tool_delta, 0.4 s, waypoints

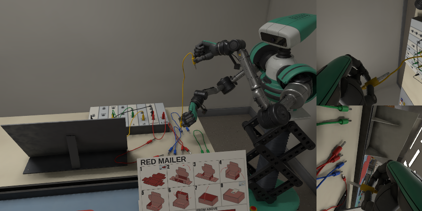R 118 795 1250, -84 46 -28, 31 -1 -95, 2, tips 18 33 106, 18 57 108, 6 43 73, -10 40 65, -22 39 59. L 159 428 1233, -90 44 -4, 5 0 -100, 2, tips 17 -34 107, 18 -57 109, 7 -45 63, -10 -43 56, -22 -42 50. Base. Camera 924, 0 48 88, 100 0 0

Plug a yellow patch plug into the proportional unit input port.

R501485493500500500498t501512495i503488494m500500495r500500495l501501496 L528489535500500500498t501486492i503513492m500500499r500500501l501501501 B500500500
